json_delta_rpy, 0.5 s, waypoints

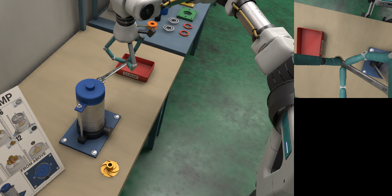R 548 -307 942, -5 -13 -99, 35 92 -14, 11, tips 0 -11 167, 10 6 166, -11 6 166. Base. Camera 328 430 1573, 12 -69 -71, -95 -29 12

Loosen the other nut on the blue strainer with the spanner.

{"arm": {"position": {"x": 58.9, "y": -8.7, "z": -0.1}, "rotation": {"roll": 0.0, "pitch": -0.1, "yaw": 24.4}, "grip": 0.00, "thumb": {"thumb_x": 0.0, "thumb_y": 4.7, "thumb_z": -2.6}, "index": {"index_x": -11.5, "index_y": -4.0, "index_z": -6.6}, "middle": {"middle_x": 11.5, "middle_y": -3.5, "middle_z": -6.6}}}
